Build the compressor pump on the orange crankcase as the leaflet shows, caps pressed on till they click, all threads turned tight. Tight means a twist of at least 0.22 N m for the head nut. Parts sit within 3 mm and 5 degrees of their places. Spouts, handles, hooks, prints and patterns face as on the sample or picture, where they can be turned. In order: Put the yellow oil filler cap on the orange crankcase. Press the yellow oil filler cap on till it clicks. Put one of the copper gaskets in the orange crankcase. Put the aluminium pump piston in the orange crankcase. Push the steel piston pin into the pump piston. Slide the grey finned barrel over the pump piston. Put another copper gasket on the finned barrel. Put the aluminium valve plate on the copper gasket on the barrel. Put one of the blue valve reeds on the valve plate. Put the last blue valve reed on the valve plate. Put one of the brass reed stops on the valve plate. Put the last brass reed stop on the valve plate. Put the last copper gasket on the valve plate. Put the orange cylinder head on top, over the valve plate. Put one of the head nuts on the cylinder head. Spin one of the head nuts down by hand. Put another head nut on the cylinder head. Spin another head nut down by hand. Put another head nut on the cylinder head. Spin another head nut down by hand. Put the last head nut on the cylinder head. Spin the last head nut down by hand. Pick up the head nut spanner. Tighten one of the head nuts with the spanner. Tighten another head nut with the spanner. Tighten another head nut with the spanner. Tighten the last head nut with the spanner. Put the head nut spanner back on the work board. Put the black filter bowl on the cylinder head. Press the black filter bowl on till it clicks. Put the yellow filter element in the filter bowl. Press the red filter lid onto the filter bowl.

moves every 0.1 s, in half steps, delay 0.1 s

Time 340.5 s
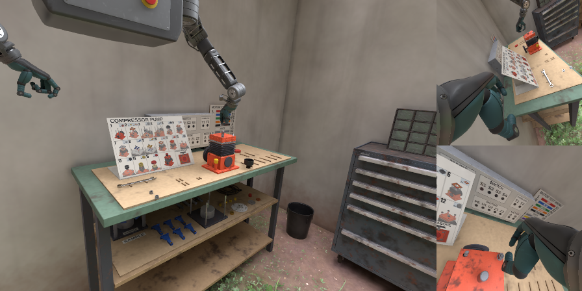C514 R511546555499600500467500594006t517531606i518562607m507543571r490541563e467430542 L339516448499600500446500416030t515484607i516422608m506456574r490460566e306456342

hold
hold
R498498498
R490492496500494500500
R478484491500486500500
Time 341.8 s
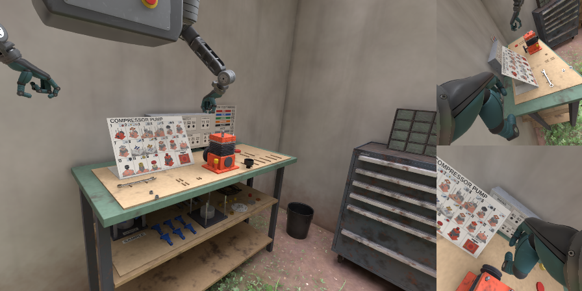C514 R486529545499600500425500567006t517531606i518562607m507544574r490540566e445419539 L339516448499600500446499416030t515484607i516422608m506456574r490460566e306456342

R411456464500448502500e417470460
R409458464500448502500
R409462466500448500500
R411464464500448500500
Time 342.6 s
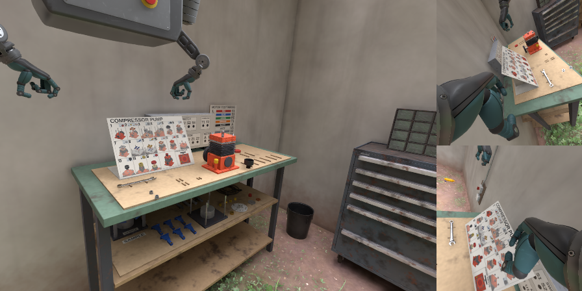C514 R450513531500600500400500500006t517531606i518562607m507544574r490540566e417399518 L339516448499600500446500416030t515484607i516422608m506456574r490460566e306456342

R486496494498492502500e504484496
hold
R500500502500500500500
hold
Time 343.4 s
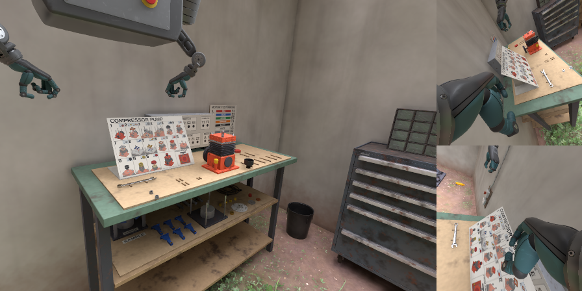C514 R447512530499600499400499495006t517531606i518562607m507544574r490540566e417397517 L340518448499600500446500416018t517476607i517430608m506456574r490460566e306456342

L568548502500498500500t500500499i500500498m500500497r500499498
L584556502t501498500i500502500m500500501r500500501
L590560502t500503500m500500501r500500501
L590562502500498502500t500500501
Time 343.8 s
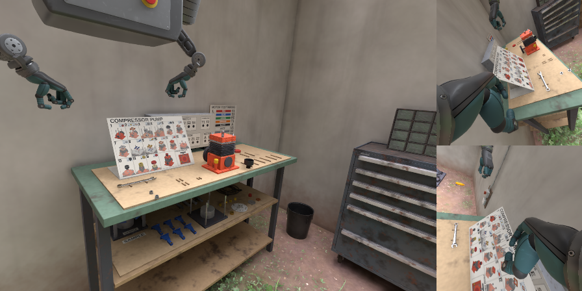C514 R447512530500600499400500495006t517531606i518562607m507544574r490540566e417397517 L354528448499600500447499415014t517474606i517433607m506456573r490460565e309465345

L590564502t500499500i500501500
L588564502t500495499i500502499m500500498r500500498
L586566502502498500500t500500499i500501500m500500501r501500500
L584568502t500498499i500503499m500500499r500500499
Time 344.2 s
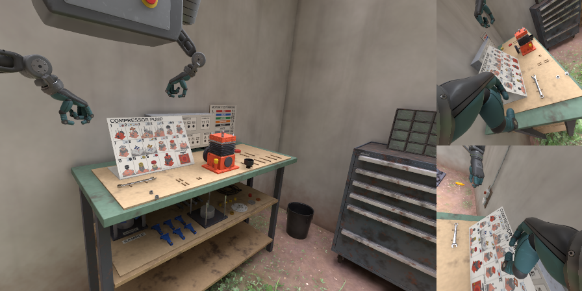C514 R447512530500600499400500495006t517531606i518562607m507544574r490540566e417397517 L373541449498600500448499415012t517472606i518435607m506456573r490460565e317479350

L584568502t500499501i500500501m500500501r500500501
L584570502t500499501i500501500
L584570502500498500500t500499501i500499501
L584570502i500499500
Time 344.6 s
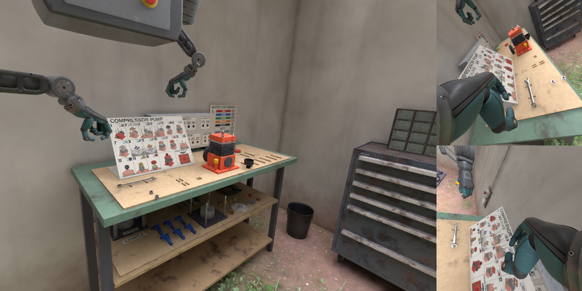C514 R447512530500600499400500495006t517531606i518562607m507544574r490540566e417397517 L390555449498600500449499414010t517472606i518436608m506457574r490460566e329492353

L584570502
L582570502
L582570502
L580572502500498500500
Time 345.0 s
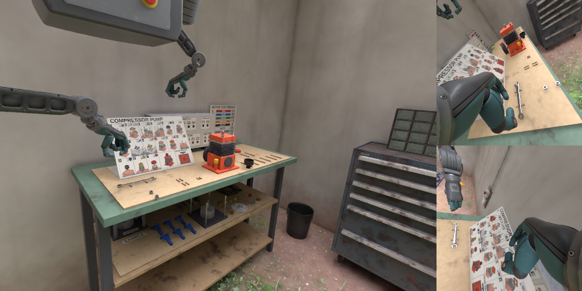C514 R447512530500600499400500495006t517531606i518562607m507544574r490540566e417397517 L407570450498600500449499414010t517471607i518435608m506456574r490460566e343501356

L580574502
L578576500
L574574502
L566568502502498498500
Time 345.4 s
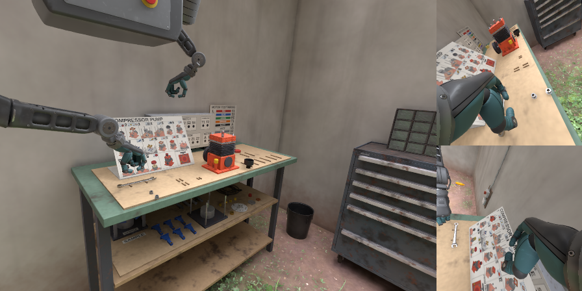C514 R447512530500600499400500495006t517531606i518562607m507544574r490540566e417397517 L423585450498600499450499413010t517471607i518435608m506456574r490460566e359507360

L558558502
L540542501
L524526503
L510512500
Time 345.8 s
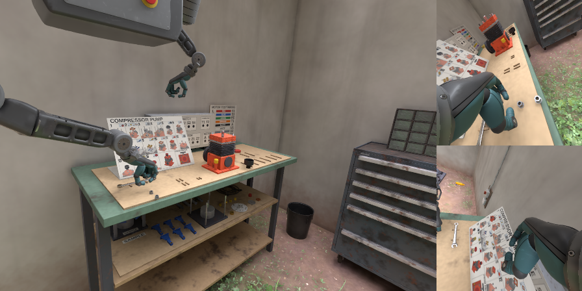C514 R447512530500600499400500495006t517531606i518562607m507544574r490540566e417397517 L434597450499600500451500413010t517471607i518435608m506456574r490460566e373509364

hold
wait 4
L500500502
hold
L500500502
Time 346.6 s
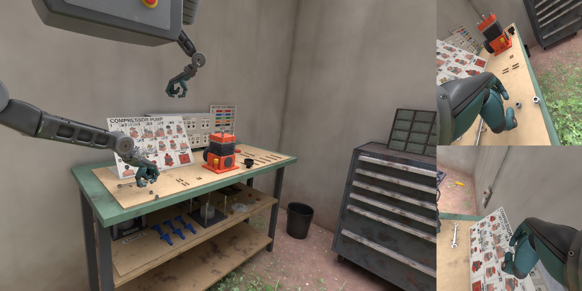C514 R447512530499600499400499495006t517531606i518562607m507544574r490540566e417397517 L435597450499600500451500413010t517471607i518435608m506456574r490460566e373509365

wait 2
L504506500500494500500
L510514500498486500500e532500495
L516524498498478500500e552498491
L516532500500476502500
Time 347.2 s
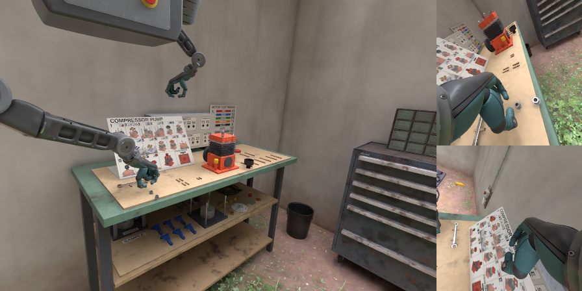C514 R447512530499600499400499495006t517531606i518562607m507544574r490540566e417397517 L435598450499600499455499411010t517471607i518435608m506456574r490460566e376509364

L512536496500484502500
L506532498500492500500
L498520500
hold
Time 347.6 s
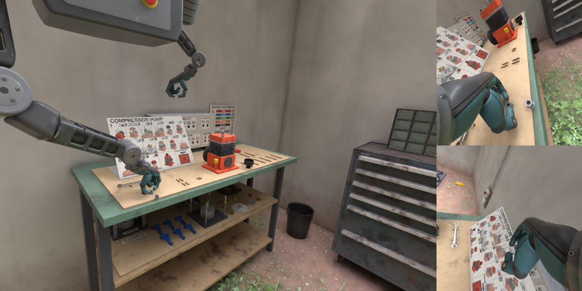C514 R447512530500600499400500495006t517531606i518562607m507544574r490540566e417397517 L438605449499600499465498406010t517471607i518435608m506456574r490460566e386508364

hold
hold
Lt500495500i500505500
hold
Li500505500
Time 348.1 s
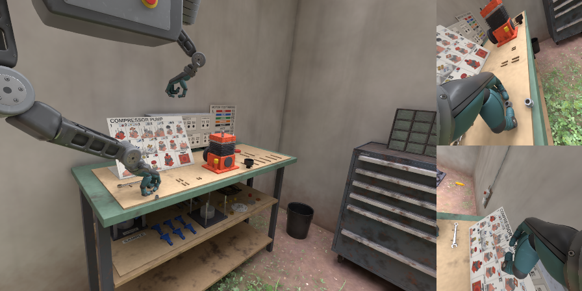C514 R447512530499600499400499495006t517531606i518562607m507544574r490540566e417397517 L438606449499600499466499406009t517470607i518436608m506456574r490460566e387508364

Li501505500
Li501505500
Lt500503499i500501499
Lt501499498i500502498m500500499r500500499
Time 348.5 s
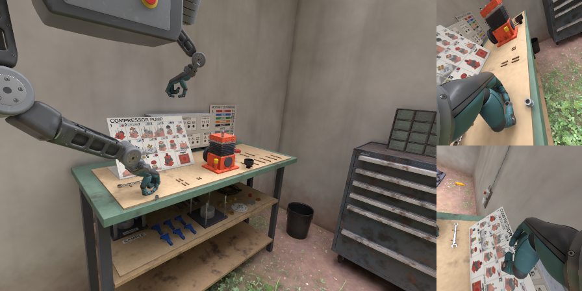C514 R447512530499600499400499495006t517531606i518562607m507544574r490540566e417397517 L438606449499600499465499406003t517467607i519442608m506456574r490460566e387508364

Lt501496497i500503497m500500497r500500497
Lt501494498i501504498
Li501505498m500500497r500500497
Lt500495498i501506498m500500497r500500497
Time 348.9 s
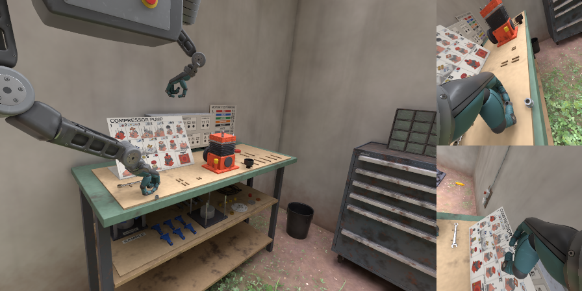C514 R447512530499600499400499495006t517531606i518562607m507544574r490540566e417397517 L438606449499600499465499406002t518466605i518442607m506456572r490460564e387508364

L500492500m500500497
L500482500t500494498i501506497m500500497r500500497
L500466500m500500497
L502456500m500500497r500499497
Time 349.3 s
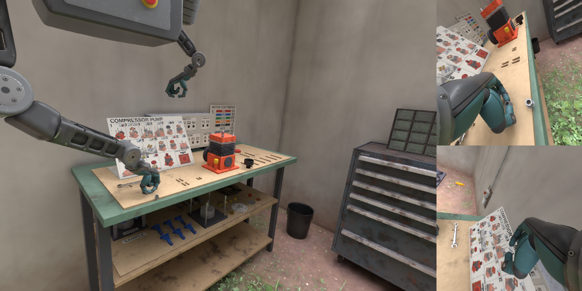C514 R447512530499600499400499495006t517531606i518562607m507544574r490540566e417397517 L438604449499600499465499406002t518466606i518442608m506456568r490460560e386508364

L502452500
L500456500m500500497r500499498
L500464502
L500478500
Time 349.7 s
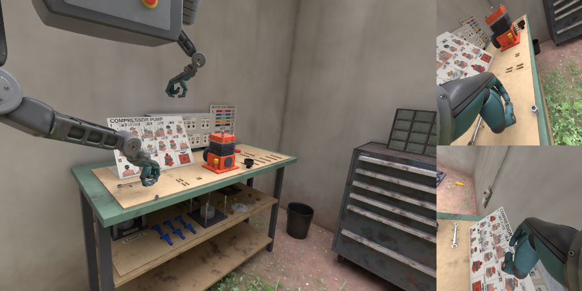C514 R447512530499600499400499495006t517531606i518562607m507544574r490540566e417397517 L438595449499600499466499406002t517466606i518442608m506456565r490459557e384508360

L502490500m500499499r500499499
L500496500
hold
hold
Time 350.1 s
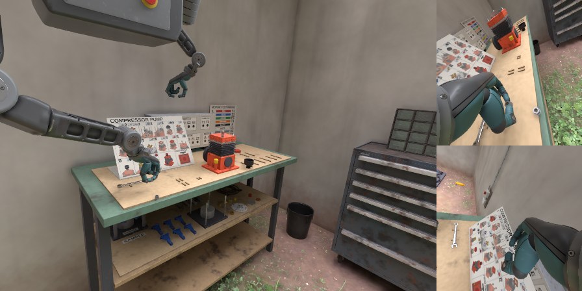C514 R447512530499600499400499495006t517531606i518562607m507544574r490540566e417397517 L438592450499600499466499406002t517466606i518442608m506455563r490458556e383508358

hold
B500499497
B500499492
B500498485
B500498478
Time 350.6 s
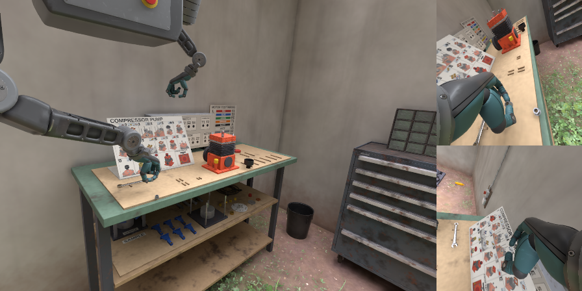C514 R449512530500600499400499496006t517531606i518562607m507544574r490540566e418397518 L438592450499600499465499406002t517466606i518442608m506455563r490457556e383508359

B500498471
B500497465
B500496460
B501495454
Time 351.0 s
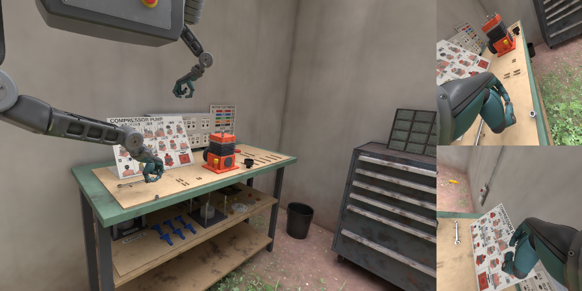C514 R458512528499600499400499504006t517531606i518562607m507544574r490540566e427397519 L442592449499600499458499409002t517466606i518442608m506455563r490457556e380508363

B501495448
B501494443
B501493438
B502493434
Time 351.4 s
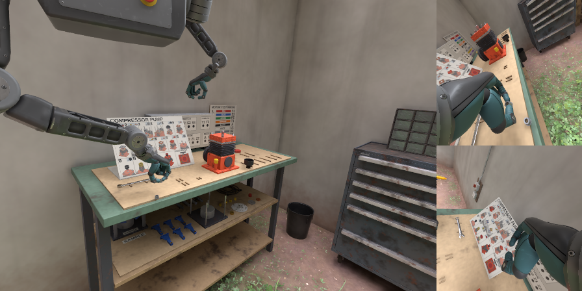C514 R479512523499600500402499520006t517531606i518562607m507544574r490540566e449398519 L450592448499600499443499418002t517466606i518442608m506455563r490457556e374508375

B502492429
B503491425
B504491421
B504491418
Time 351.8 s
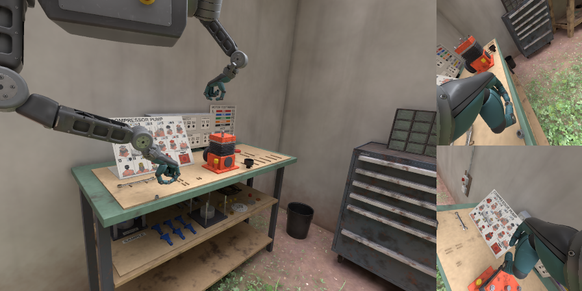C514 R503512514499600500408499540006t517531606i518562607m507544574r490540566e473398515 L459592446499600500428499431002t517466606i518442608m506455563r490457556e369508390

B505490416
B506490414
B507490412
B507491410
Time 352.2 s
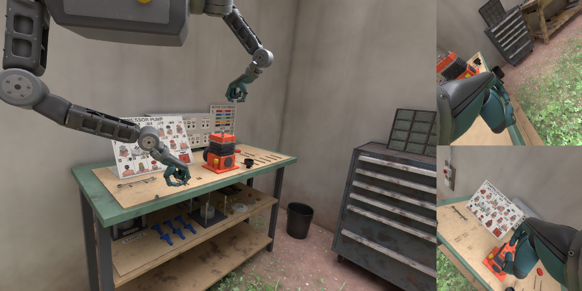C514 R524512500499600500419499558006t517531606i518562607m507544574r490540566e493398509 L467592442499600500415499447002t517466606i518442608m506455563r490457556e368508404

B508491409
B509491409
B510492409
B510493409
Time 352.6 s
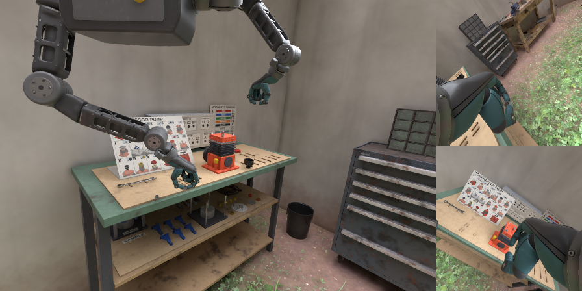C514 R548512474499600500439499579006t517531606i518562607m507544574r490540566e523398490 L477592436499600500403499474002t517466606i518442608m506455563r490457556e372508431

B510493410
B510494412
B511495415
B510496417
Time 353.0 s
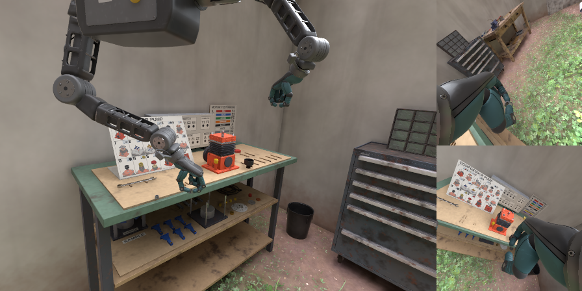C514 R560512452499600500458499591006t517531606i518562607m507544574r490540566e537398475 L482592430499600501400499496002t517466606i518442608m506455563r490457556e377508446

B510497419
B509498422
B509498426
B508498431
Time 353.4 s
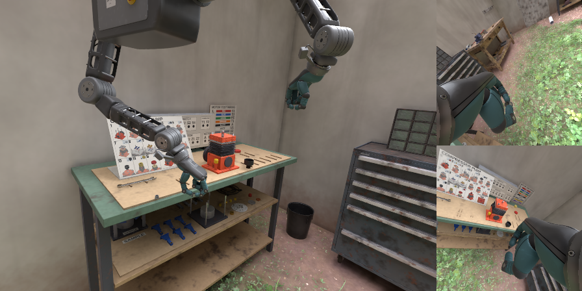C514 R566512427499600501480499598006t517531606i518562607m507544574r490540566e549398455 L485592424499600501402499519002t517466606i518442608m506455563r490457556e386508464

B507499435
B506500440
B506500445
B505500450
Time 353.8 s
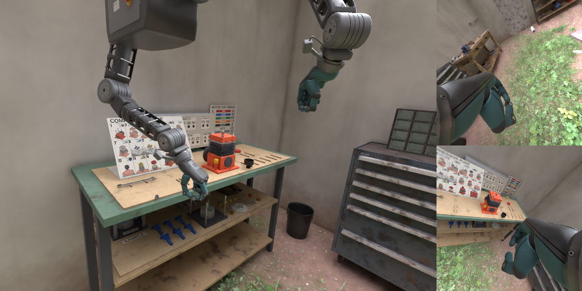C514 R565512405499600501500499600006t517531606i518562607m507544574r490540566e555398434 L486592418499600501408499539002t517466606i518442608m506455563r490457556e399508478

B504500456
B503501462
B503501468
B503500474
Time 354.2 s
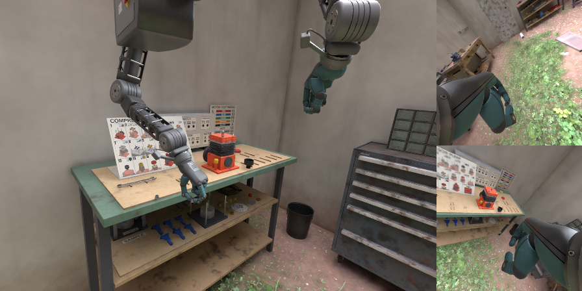C514 R563512393500600501511499599006t517531606i518562607m507544574r490540566e556398425 L485592415499600501413499549002t517466606i518442608m506455563r490457556e404508484

B502500480
Lt501495498i501507496r500499500 B501501487
B500500494
hold
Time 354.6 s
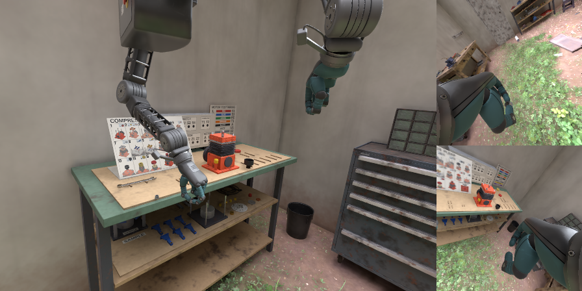C514 R561512387500600501517499598006t517531606i518562607m507544574r490540566e555397419 L485592414499600501416499554002t517466606i518442608m506455563r490457556e408508487

hold
hold
hold
hold
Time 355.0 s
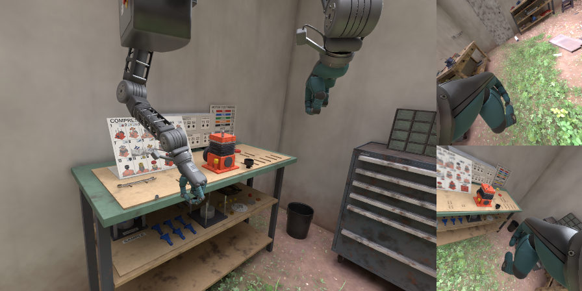C514 R561512387500600501518499598006t517531606i518562607m507544574r490540566e555397419 L485592413499600501416499554002t518466606i518442608m506455563r490457556e408508487

hold
L502494514500494500500
L503486532500486500500
L502474560500474500500
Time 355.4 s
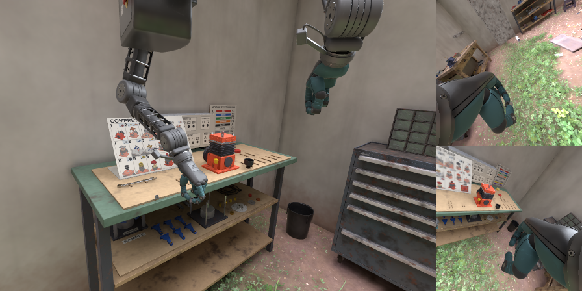C514 R561512386500600501518499598006t517531606i518562607m507544574r490540566e555397419 L485591416499600501414499551002t518466606i518442608m506455563r490457556e406507488

L506464584500464500500
L507458598500456500500
L509456604500452500500
L509456604502452500500
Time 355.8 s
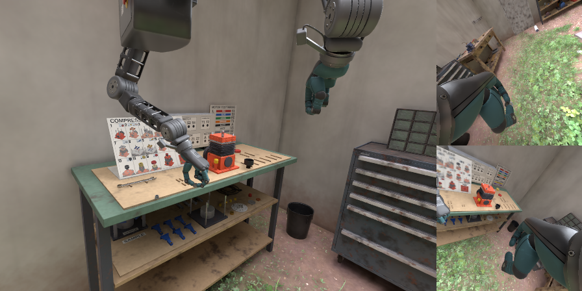C514 R561512387499600501518499598006t517531606i518562607m507544574r490540566e556397419 L486584432499600500404499528002t518466606i518442608m506455563r490457556e397504490

L509456606502452500500e454476503
L509456606502452500500
L507456608502452500500
L507454604500452500500
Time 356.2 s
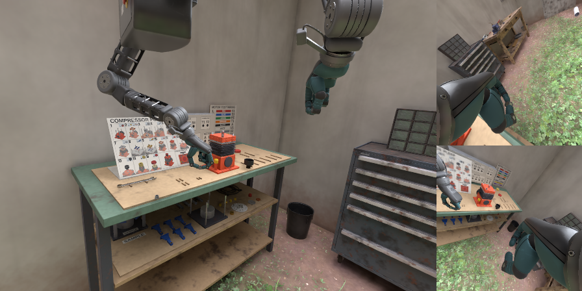C514 R561512387499600501518499598006t517531606i518562607m507544574r490540566e556397419 L488575454499600501400499495002t518466606i518442608m506455563r490457556e387499491

L509456604500452500500
L509456606502452500500
L509458606502452500500
L509460606502452500500e500500486
